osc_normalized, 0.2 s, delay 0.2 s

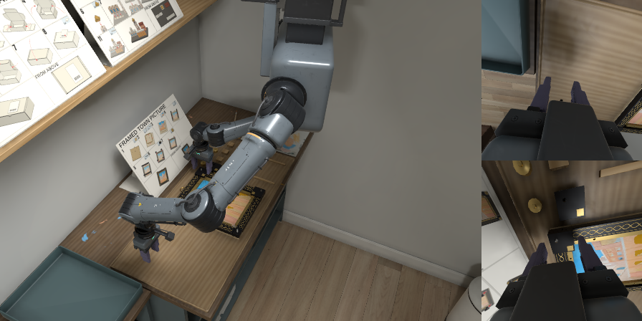R 375 -140 64, 1 0 -100, -96 29 -1, 62. L 451 365 104, 0 0 -100, -30 -95 0, 42. Base. Camera 29 1192 1370, 9 -73 -68, -99 -15 2

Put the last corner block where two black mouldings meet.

[-0.127, -0.149, -0.008, 0.000, 0.000, 0.000, -0.44, 0.000, 0.000, 0.000, 0.000, 0.000, 0.000, 0.10, 0.000, 0.000, 0.000]
